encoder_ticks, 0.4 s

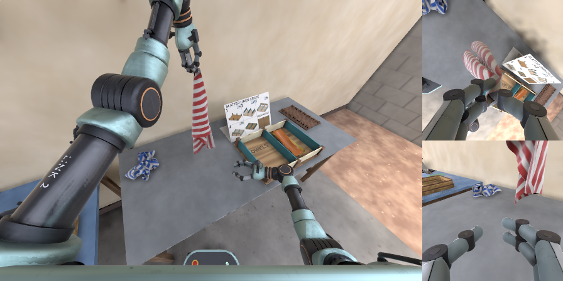R joints 8 14 72 87 -74 -5, 520 -133 185, 29 90 -31, 95 -31 0, 27, tips 0 -22 145, 12 21 147, -12 22 147. L joints 94 -14 33 6 -112 167, 694 60 634, 22 -14 -96, 84 -48 26, 0, tips 0 3 144, 12 -3 147, -12 3 145. Torso joints 872. Base. Head 0 48. Camera 131 -1 852, 67 0 -74, 0 -100 0
2142,2206,2869,3043,1204,1995,27,0,-22,145,12,21,147,-12,22,147,3120,1891,2423,2120,770,3949,0,0,3,144,12,-3,147,-12,3,145,872,0,0,2048,2048,2594

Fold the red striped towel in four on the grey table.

2142,2206,2869,3043,1204,1995,27,0,-22,146,12,21,147,-12,22,146,3120,1891,2425,2120,770,3951,0,0,-23,127,12,21,133,-12,21,133,872,0,0,2048,2048,2594
